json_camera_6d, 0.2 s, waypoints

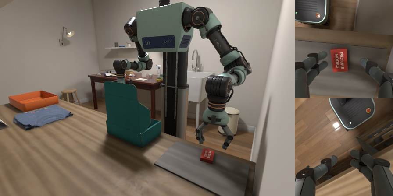R -181 0 1141, 2 96 30, 39 26 -88, 26, tips 0 -22 145, 12 21 147, -12 21 147. L 262 177 632, 6 94 34, 83 15 -55, 68, tips 0 43 145, 12 -42 147, -12 -42 147. Base. Camera 1230, -2 -96 -29
{"right": {"position": [-0.181, 0.000, 1.141], "rotation": [0.920, -0.134, 0.369, 0.392, 0.264, -0.881], "gripper": 0.026, "thumb": [0.000, -0.022, 0.145], "index": [0.012, 0.021, 0.147], "middle": [-0.012, 0.021, 0.147]}, "left": {"position": [0.262, 0.177, 0.632], "rotation": [0.561, -0.311, 0.767, 0.826, 0.146, -0.545], "gripper": 0.068, "thumb": [0.000, 0.043, 0.145], "index": [0.012, -0.042, 0.147], "middle": [-0.012, -0.042, 0.147]}, "base": [0.000, 0.000, 0.000]}

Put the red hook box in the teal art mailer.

{"right": {"position": [-0.180, 0.000, 1.140], "rotation": [0.921, -0.136, 0.366, 0.390, 0.257, -0.884], "gripper": 0.026, "thumb": [0.000, -0.023, 0.146], "index": [0.012, 0.021, 0.147], "middle": [-0.012, 0.021, 0.147]}, "left": {"position": [0.236, 0.178, 0.611], "rotation": [0.464, -0.269, 0.844, 0.885, 0.115, -0.451], "gripper": 0.062, "thumb": [0.000, 0.040, 0.145], "index": [0.012, -0.038, 0.147], "middle": [-0.012, -0.039, 0.147]}, "base": [0.000, -0.001, 0.000]}
